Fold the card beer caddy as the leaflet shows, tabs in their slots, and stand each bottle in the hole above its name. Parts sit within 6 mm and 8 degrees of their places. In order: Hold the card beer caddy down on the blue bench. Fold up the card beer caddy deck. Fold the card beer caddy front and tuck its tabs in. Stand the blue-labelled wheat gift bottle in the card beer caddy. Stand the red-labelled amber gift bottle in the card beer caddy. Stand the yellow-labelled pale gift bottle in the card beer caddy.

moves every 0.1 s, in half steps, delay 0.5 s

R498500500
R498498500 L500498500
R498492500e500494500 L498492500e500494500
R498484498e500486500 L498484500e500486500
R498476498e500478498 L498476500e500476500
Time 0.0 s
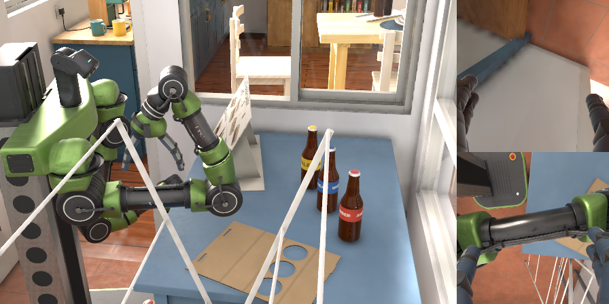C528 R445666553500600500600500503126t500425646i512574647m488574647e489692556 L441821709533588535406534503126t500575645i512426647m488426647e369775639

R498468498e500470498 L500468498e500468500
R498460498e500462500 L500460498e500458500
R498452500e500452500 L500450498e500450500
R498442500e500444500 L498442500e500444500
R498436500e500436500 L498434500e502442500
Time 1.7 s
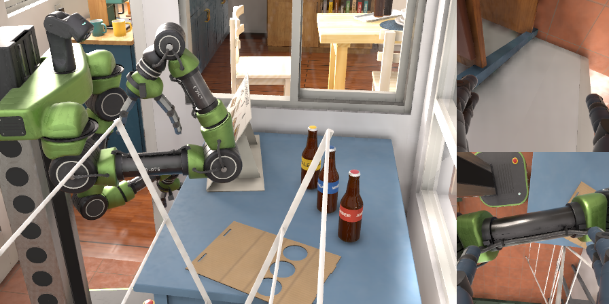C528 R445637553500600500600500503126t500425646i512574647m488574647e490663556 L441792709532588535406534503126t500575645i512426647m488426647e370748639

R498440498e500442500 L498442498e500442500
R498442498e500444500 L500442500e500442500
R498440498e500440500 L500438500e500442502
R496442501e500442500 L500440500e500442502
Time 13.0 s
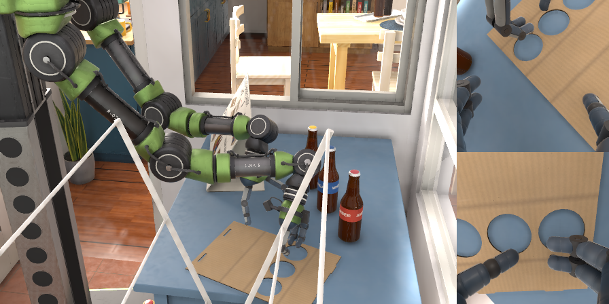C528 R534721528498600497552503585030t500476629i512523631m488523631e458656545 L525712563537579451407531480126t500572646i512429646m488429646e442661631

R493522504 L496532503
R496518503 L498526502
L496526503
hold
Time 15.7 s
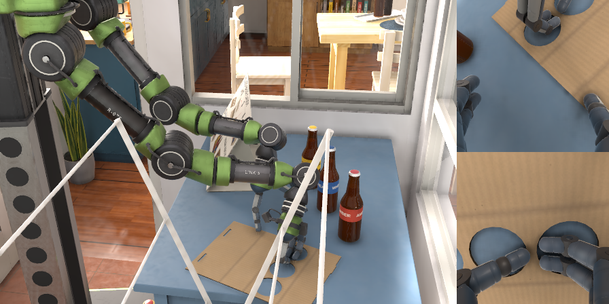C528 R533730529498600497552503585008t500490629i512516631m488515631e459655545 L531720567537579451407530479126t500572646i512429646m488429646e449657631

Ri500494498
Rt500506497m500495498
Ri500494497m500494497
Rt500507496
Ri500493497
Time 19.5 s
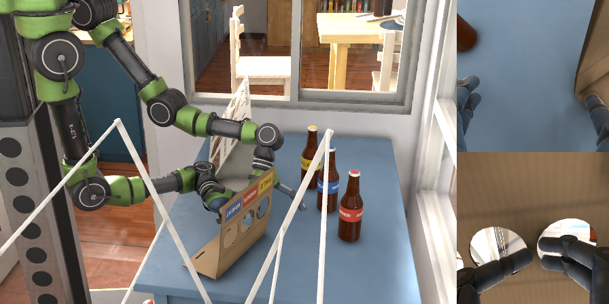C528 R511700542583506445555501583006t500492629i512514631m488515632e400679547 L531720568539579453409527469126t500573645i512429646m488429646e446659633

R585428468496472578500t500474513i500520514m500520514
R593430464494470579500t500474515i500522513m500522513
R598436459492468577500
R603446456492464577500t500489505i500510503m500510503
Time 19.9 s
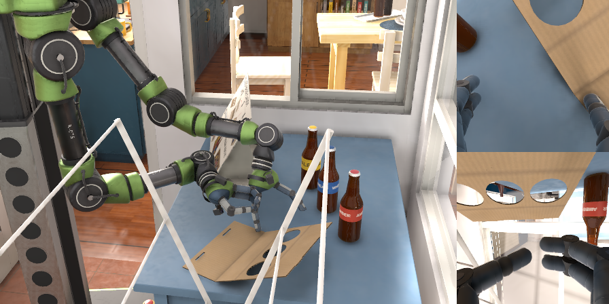C528 R513694542582525449550509586016t500486629i512518631m488519631e400679547 L530720568539579454409527469126t500572645i512429646m488429646e446659633

R614466448490456571500
R622484440492448567500
R629502434493442563500
R634514429494438558500
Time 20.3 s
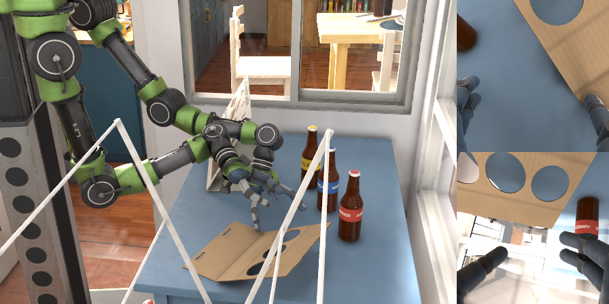C528 R528683537569561461526529592078t500452644i512547645m488547645e415677551 L530720568539579454409527469126t500572645i512429646m488429646e446659633

R634524429495438556500
R629536432497440554500
R609560445500448547500
R581584459502456538500
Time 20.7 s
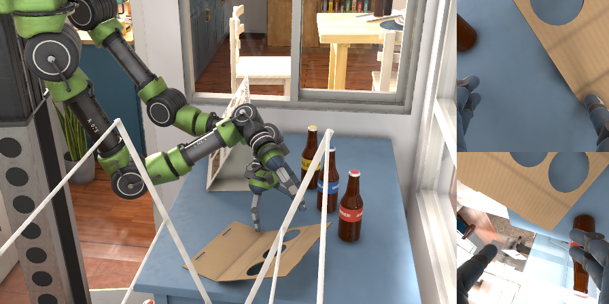C528 R544679530551581471494536593088t500447646i512552646m488552647e437670550 L531720568539579454409527469126t500572645i512429646m488429646e446659633

R550604473504468528500
R528610486504478520500
R513598493505486513500 Lt500494503
R506576499504492509500
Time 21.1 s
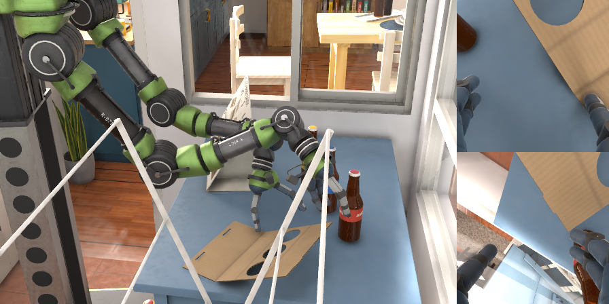C528 R567685518528595484450529582088t500447646i512552646m488552647e458656544 L531720568539580454409527469126t500572645i512429646m488429646e446659633

R502546500
hold
Lt500494502
R498502500
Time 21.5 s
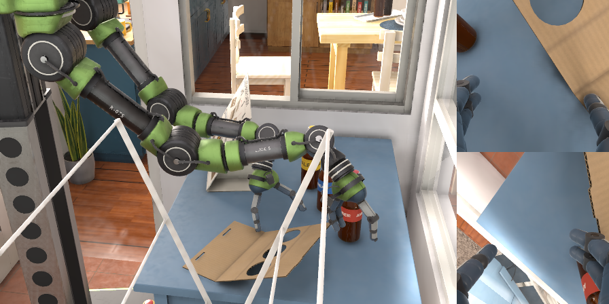C528 R573701514517598489435519574088t500447646i512552646m488552647e466648540 L531720568539580454409527469126t500572645i512429646m488429646e446659633

hold
hold
hold
hold
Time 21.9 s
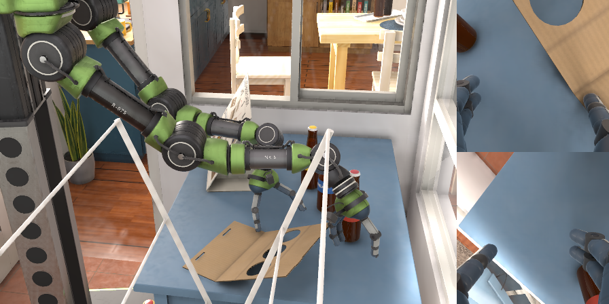C528 R574706514515598491434517573088t500447646i512552646m488552647e468646539 L530720568539580453409527470126t500572646i512429646m488429646e446659633

R500500502 Lt500494501
hold
R500500502500498500500
hold
Lt500495502
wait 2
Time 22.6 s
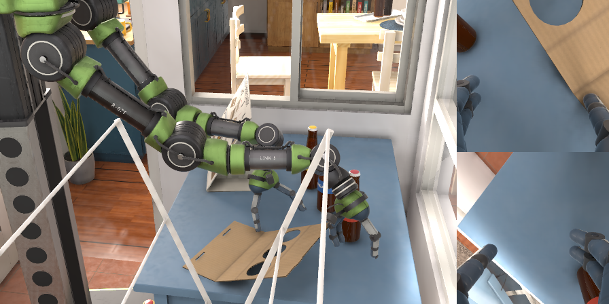C528 R574707514515598491434517573088t500447646i512552646m488552647e468646539 L530721568539580454409527469126t500572645i512429646m488429646e446659633

R491490504502502502500 Lt500495503
R479478508503502505500
R461458516506502509500 Lt500494503
R445442522507502513500
R434432528510504516500
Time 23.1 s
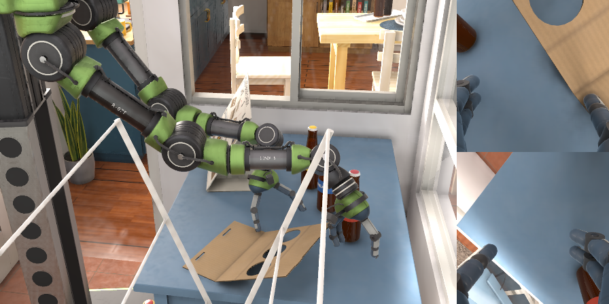C528 R574707514515598491433517572088t500447646i512552646m488552647e468646539 L530721568539580454409527469126t500572645i512429646m488429646e446659633

R427428532510502518500
R421428541512500518500i500502500
R414430547512496520500
R408434556515494521500i500502500 Lt500494502
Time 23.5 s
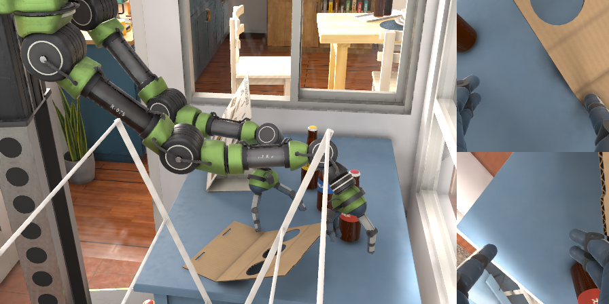C528 R568700517510599494434512574088t500447646i512551647m488552647e465649540 L531720568539580454409527469126t500572646i512429646m488429646e446659633

R402440561515490521500
R396450569515488521500
R391458574514486519500
R385472577512484518500
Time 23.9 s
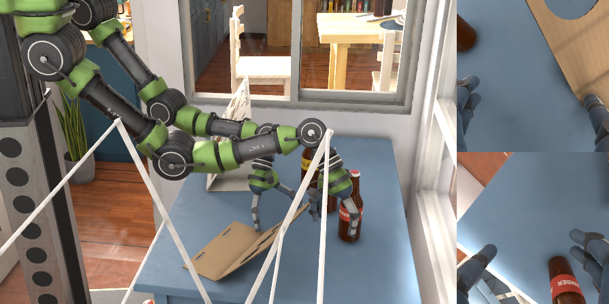C528 R557690522502600499433502575088t500447646i512552647m488552647e460654541 L530720568539580453409527469126t500572646i512429646m488429646e446659633

R382482580511482514500
R380496580510480510500
R380508580508480509500
R383518577507482505500
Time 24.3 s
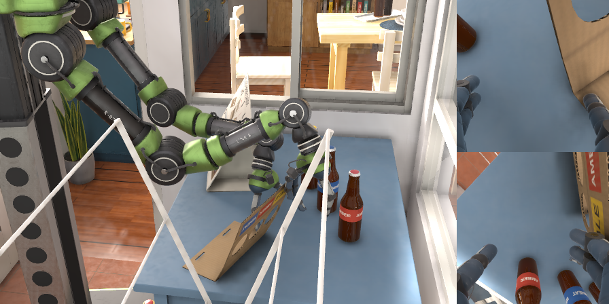C528 R539681534491599507429488570088t500447646i512552647m488552647e454659544 L530720568539580453409527470126t500572646i512429646m488429646e446659633

R387528575504484501500 Lt500494501
R392538572502488500500
R397548566500490498500
R406558560
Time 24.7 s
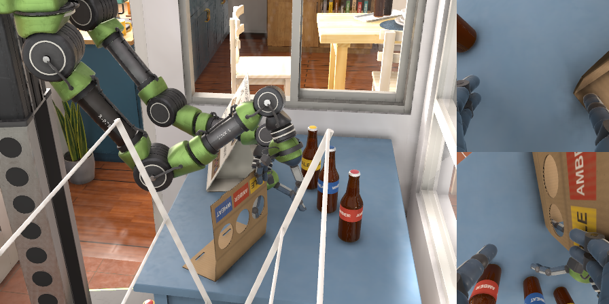C528 R522680545486598510424482562088t500447646i512552647m488552647e443667547 L530720568539580453409527469126t500572646i512429646m488429646e446659633

R415568554500496498500i500502500
R430578545
R443586539 Lt500495503
R457590527503500504500i500503500
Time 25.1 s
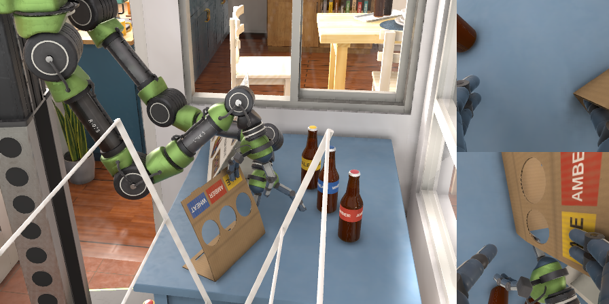C528 R505685557485598510419482556088t500447646i512551647m488552647e428674550 L530721568539580454409527469126t500572645i512429646m488429646e446659633

R468590521503500505500
R480588512506500507500
R488582509506500507500 Lt500495502
R493572506i500503499m500502500
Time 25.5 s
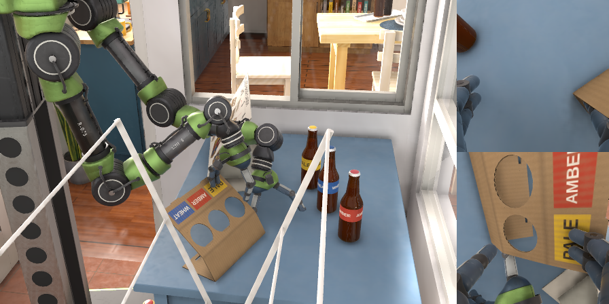C528 R493696565486598510418483555087t500447646i512551647m488551647e413678550 L530720568539579453409527469126t500572645i512429646m488429646e446659633

R496556503503502504500i500500499
R498536500i500498500
R498520500500500502500
hold
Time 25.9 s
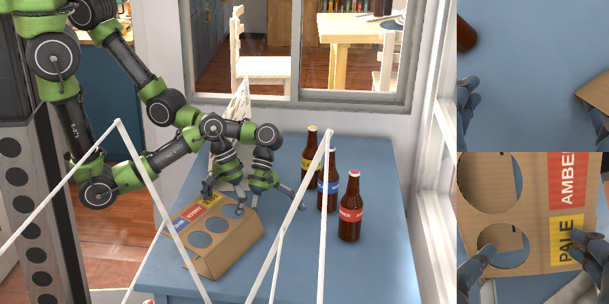C528 R489710568482598512419478554089t500447646i512553647m488552647e406679548 L530720568539579453409527469126t500572646i512429646m488429646e446659633

Rm500499500
hold
Rt500499499
R491508504t500507499i500491499m500492500 Lt500493502
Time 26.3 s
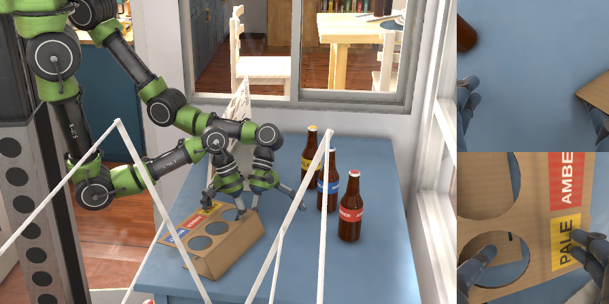C528 R488717568480597514420476554088t500448646i512553646m488553646e405679548 L531720568539579453409527469126t500573645i512429646m488429646e446659633

R473520516502500502500t500511494i500487494m500488495
R462528522t500512491i500487492m500487493
R464526522499502496500t500514486i500485486m500486487
R475522516494502491500t500512489i500488489m500487488 Lt500492503
R484516510491500486500t500511493i500489493m500488492
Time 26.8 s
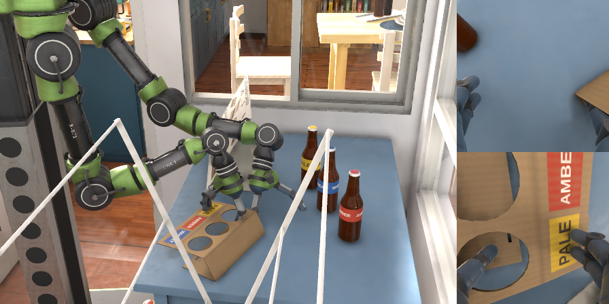C528 R488717568480597513420476554085t500449645i512551646m488552646e404679548 L531720568539579453409527469126t500573645i512429646m488429646e446659633

R493510504488500480500t500510498i500490498m500488497
R500500500485500477500t500505499i500488499m500489499
R505492495483500475500t500500499i500488500m500488500
R511486492480500472500t500506497i500498499m500498499 Lt500492502
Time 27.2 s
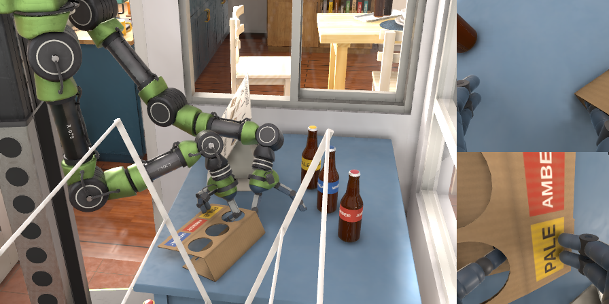C528 R483721572481597513420477555049t500467632i512532633m488534634e399679546 L531721568539579452409527469126t500573645i512429646m488429646e446659633

R516480488479500468500t500515493i500495497m500495497
R519476486479500466500t500523488i500490494m500490494
R519476486479500468500t500522487i500487494m500487494 Lt500491503
R519476486482500473500t500518490i500486495m500486495
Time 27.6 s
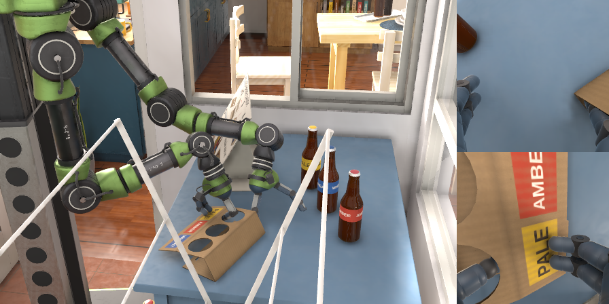C528 R483722572493600505418491556036t500469631i512522631m488522631e395679545 L531720568539579453409527469126t500573645i512429646m488429646e446659633

R516482488485500479500t500512494i500487496m500487496
Rt500509497i500489497m500489497
Rt500508498i500490497m500490497
Rt500507500m500491498 Lt500493502
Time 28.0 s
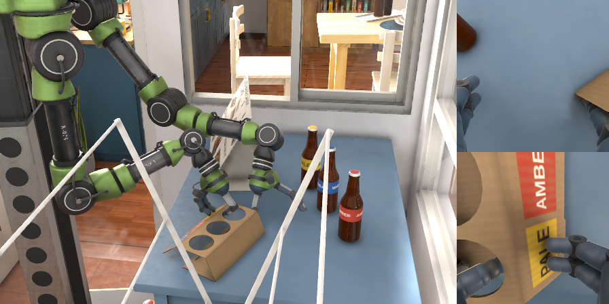C528 R486719570507600496418508556019t500483626i512519628m488519628e392679543 L530721568539579453409526469126t500572645i512429646m488429646e446659633

Rt500505500i500493498m500493498 Lt500494502
Rt500503501i500495500m500495499
Rt500501501i500497500m500497499
R505500497502500502500t500506498i500493497m500493497 Lt500494503
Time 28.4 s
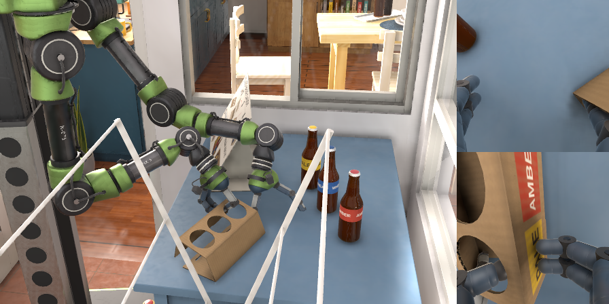C528 R488717568515598490419518555004t500490623i512511627m488511627e391679542 L530720568539579453409527469125t500571646i512429646m488429646e446659633

R512500491506500507500t500511493i500489494m500489494
R521502485509500512500
R525504483510500516500t500512493i500488494m500488494 Lt500495502
R529508482512500516500
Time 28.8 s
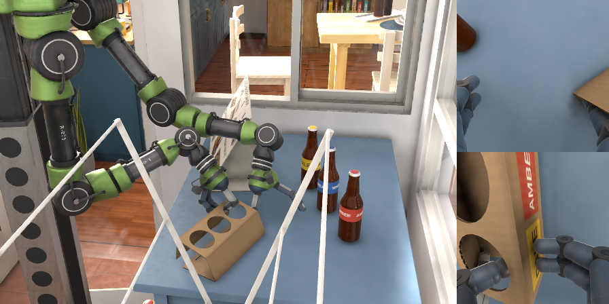C528 R488717568516598489419519555004t500489627i512510628m488510628e391679542 L530720568539580454409527469125t500571645i512429646m488429646e446659633

R528512480512500516500
R525512483509500512500t500512494i500487493m500487493
R516508488506500509500
hold
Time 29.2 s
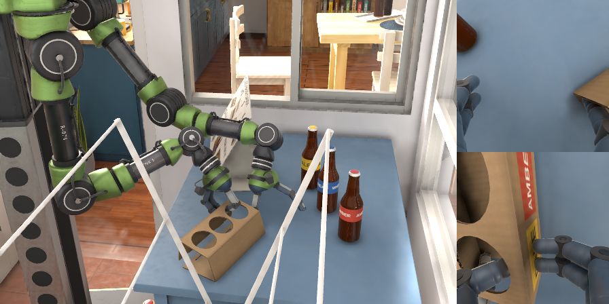C528 R491717566509599494418511556000t500492626i512508628m488508628e394679544 L530720568539579454409527469126t500571646i512429646m488429646e446659633

R504502497 Lt500495501
Ri500487491m500487491
hold
hold
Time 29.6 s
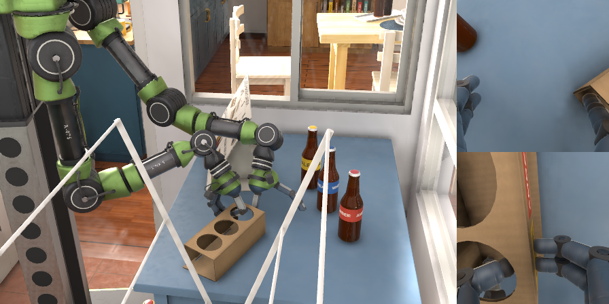C528 R494719564502600499417502556000t500493627i512508629m488508629e398679546 L530720568539579453409527469126t500572646i512429646m488429646e446659633

R498502500500500500500 Lt500496502
R498506500502500502500
R496508501t500510494
R496510501
R496508503
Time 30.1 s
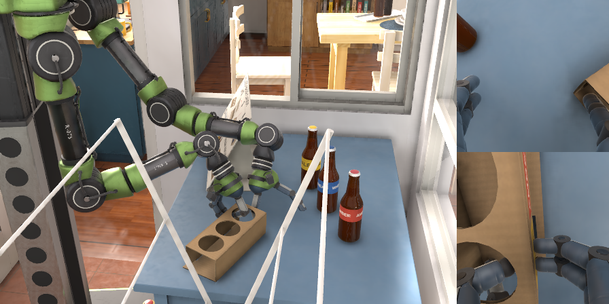C528 R494719564501600499417501556000t500493627i512508629m488508629e399679546 L530720568539579454409527469126t500572645i512429646m488429646e446659633

R496508503
R498506500500500500500
hold
R500506500t500510495i500486490m500486490
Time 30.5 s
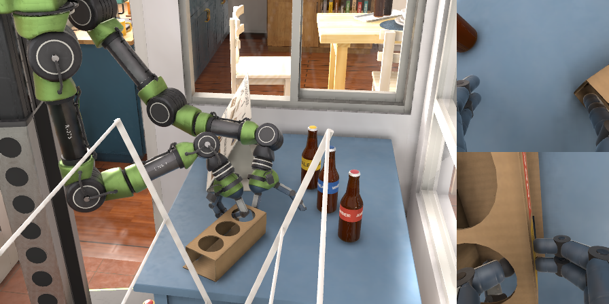C528 R494720564500600500417500556000t500493627i512508629m488508629e399679546 L531720568539579454409527469126t500572646i512429646m488429646e446659633

R502510498
R504514497
R504516497
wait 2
R502508498t500509496
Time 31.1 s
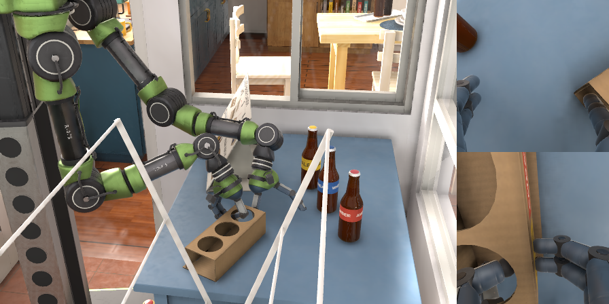C528 R493721565500600501417499556000t500493627i512507629m488507629e399679546 L531720568539579454409527469126t500572646i512429646m488429646e446659633

R502500498
R502496498 Lt500497501
R502494498
hold
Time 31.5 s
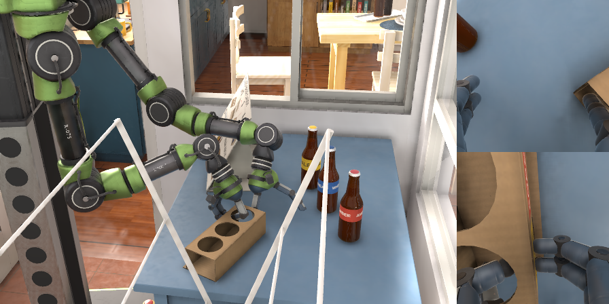C528 R493721565500600501417500556000t500493627i512507628m488507629e399679546 L530720568540579454409528469126t500571646i512429646m488429646e446659633

hold
hold
Rt500505498i500493495m500493495
Rt500500499i500499500m500499500
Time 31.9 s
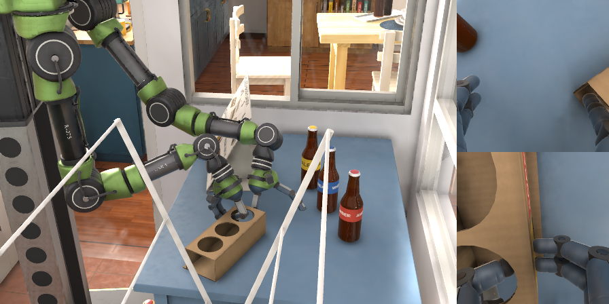C528 R493721565500600501417499556000t500493627i512507629m488507629e399679546 L531720568539579454409527469126t500572646i512429646m488429646e446659633

R502496500t500499500i500501500m500501500
Rt500497500i500503500m500503500
Rt500496500i500504499m500503499
Rt500492500i500508499m500508499
Rt500484501i500516500m500516500
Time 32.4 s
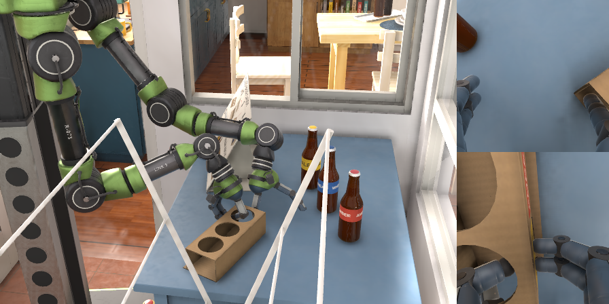C528 R493721564500600500417500556000t500492628i512508630m488508630e399679546 L531720568539579454409527469126t500572645i512429646m488429646e446659633

R500500500t500484501i500515501m500515501
hold
Ri500505501
hold
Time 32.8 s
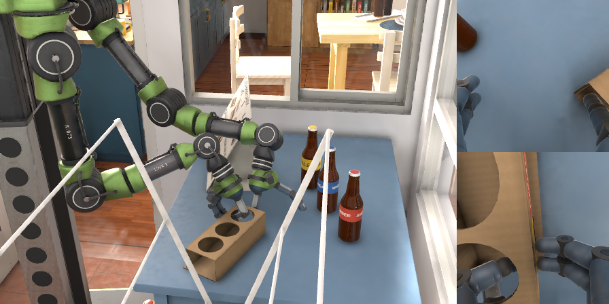C528 R494720564500600500417500556009t500487628i512513629m488512629e399679546 L531720568539579454409527469126t500572645i512429646m488429646e446659633

Rm500501500
R500494500 L496512501
R502480498 L496496501
R505462497 L497488505508500490500
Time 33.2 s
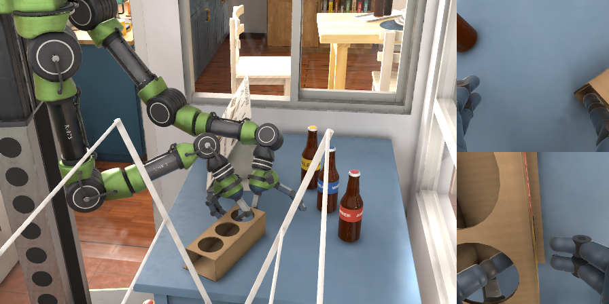C528 R494720564500600500417500556039t500471629i512527630m488527630e399679546 L531720568539579454409527469126t500572645i512429646m488429646e446659633

R507442494 L502484508514502489500
R507428494 L505482513522506489500t500498501
R507420494 L508482517529508492500t500501499
R505424495 L510484518531508493500t500503499
R505436495 L510488516527508494500
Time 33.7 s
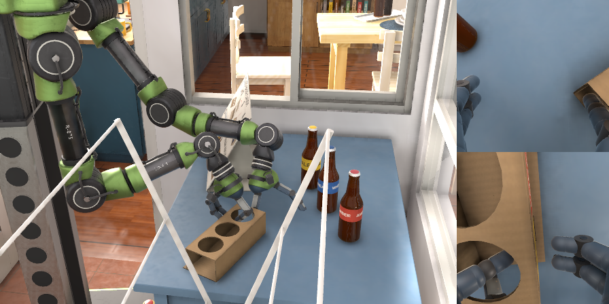C528 R494717564500600501417500556040t500471629i512528631m488527630e399679546 L530720568540580455409529470124t500570646i512429646m488429646e445660633

R504454497 L507492513522506496500
hold
L501496506
hold
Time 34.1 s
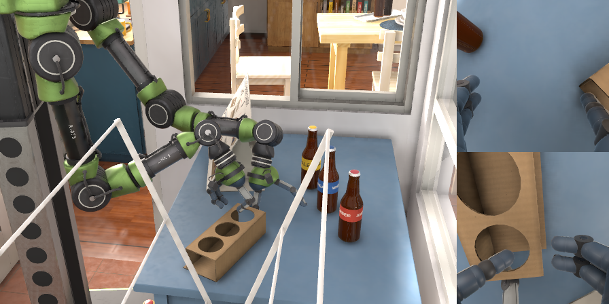C528 R496707563500600501417500556040t500471629i512528631m488527630e403679547 L532718571543583464410536477124t500570646i512429646m488429646e446659631

hold
hold
hold
hold
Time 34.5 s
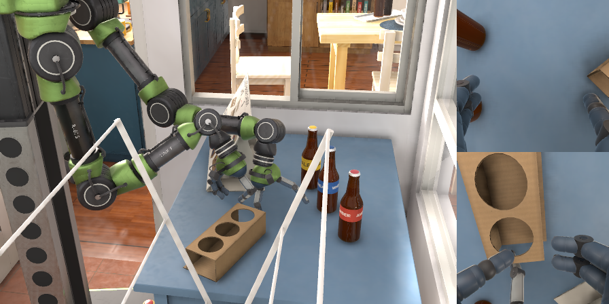C528 R496701562500600501417499556040t500471629i512528631m488527630e406679548 L533717572543585471410540483126t500572646i512429646m488429646e447658629

R498498500 L498500500
hold
hold
L498500500
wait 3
R487498497t500491506i500509506m500509506 L501488504500498500500t500492500i500509500m500509500
R473496489498502500500t500489511i500510510m500510510 L508472507498496500500t500489500i500513500m500513500
R448488476496506499500 L516440509498490502500t500489500i500512500m500512500
R426482468496510499500t500495506i500506506m500506506 L523410512496486503500t500490500i500512500m500512500
